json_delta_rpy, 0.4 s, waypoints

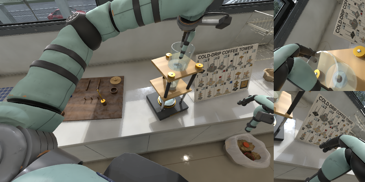R 398 -227 1053, 0 0 -100, 100 0 0, 81, tips 13 -10 103, 18 89 104, 3 90 105. L 544 15 1162, -4 1 -100, -100 0 4, 81, tips 11 10 103, 18 -89 104, 4 -85 106. Base. Head 22 45. Camera 124 29 1384, 58 27 -77, 37 -93 -4

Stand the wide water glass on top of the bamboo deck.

{"right": {"position": {"x": 0.0, "y": 0.2, "z": 0.0}, "rotation": {"roll": -0.2, "pitch": 0.0, "yaw": 0.1}, "thumb": {"thumb_x": -0.1, "thumb_y": 0.1, "thumb_z": 0.0}}, "left": {"position": {"x": -0.1, "y": 0.2, "z": 0.2}, "rotation": {"roll": -0.3, "pitch": -0.5, "yaw": 0.0}, "thumb": {"thumb_x": 0.3, "thumb_y": 2.6, "thumb_z": -0.4}, "index": {"index_x": 0.1, "index_y": -1.5, "index_z": -0.3}, "middle": {"middle_x": -0.4, "middle_y": -2.9, "middle_z": -0.2}}, "base": {"forward": 0.1, "left": 0.2, "turn_left": 0.0}}
